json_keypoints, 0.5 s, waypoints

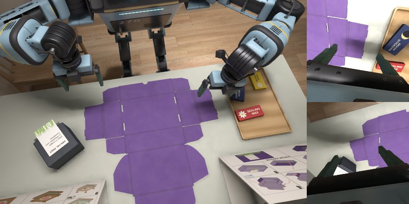R 424 -241 158, 8 -1 -100, -1 100 -1, 110. L 502 227 92, -3 -13 -99, 8 99 -14, 110. Base. Camera 820 -48 784, -42 5 -91, 16 99 -2
{"right": {"points": [413.5, -240.4, 277.8, 424.2, -306.3, 158.9, 422.9, -176.3, 157.7]}, "left": {"points": [505.3, 243.1, 210.8, 507.6, 291.3, 83.1, 496.6, 163.0, 100.7]}, "base": [0.0, 0.0, 0.000]}

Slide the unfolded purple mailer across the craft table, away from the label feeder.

{"right": {"points": [413.5, -240.5, 278.3, 424.4, -306.4, 159.3, 423.1, -176.4, 158.2]}, "left": {"points": [509.5, 231.2, 212.4, 514.7, 285.0, 87.0, 501.4, 156.2, 98.7]}, "base": [0.0, -0.1, 0.000]}
